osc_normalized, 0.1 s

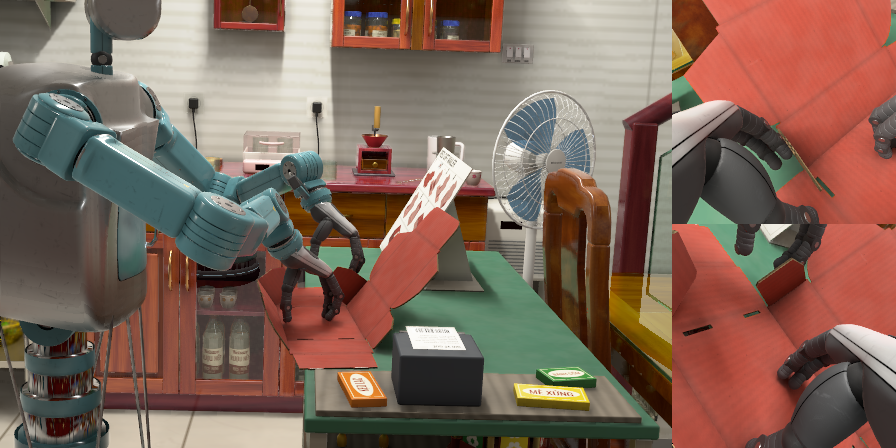R 457 22 19, -3 -2 -100, 87 49 -3, 64, tips 15 7 125, 21 86 125, 4 86 125. L 493 161 69, -16 -37 -92, -99 4 16, 51, tips 15 -14 124, 21 -80 125, 4 -79 125. Base. Camera 565 -1669 510, -4 98 -19, 100 4 4

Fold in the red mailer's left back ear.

[0.000, 0.000, 0.000, 0.000, 0.000, 0.000, -0.42, 0.000, 0.000, 0.000, 0.000, 0.000, 0.000, 0.000, 0.000, 0.000, 0.005, -0.042, -0.001, -0.001, 0.003, -0.004, -0.04, 0.000, 0.000, 0.000, 0.000, 0.000, 0.000, 0.000, 0.000, 0.000, 0.000, 0.000, 0.000]
